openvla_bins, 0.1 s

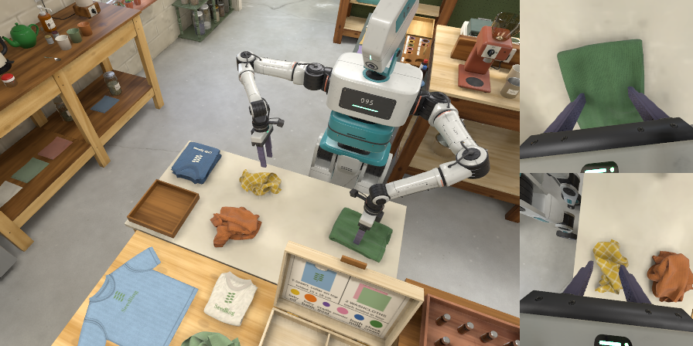R 30 -60 1450, 14 75 65, -38 65 -66, 60. L 419 241 1348, 0 64 77, 51 -66 55, 100. Base. Camera 2018, 0 -64 -76

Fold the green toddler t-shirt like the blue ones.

128 128 128 128 128 128 120 128 129 129 128 128 128 199 128 128 128
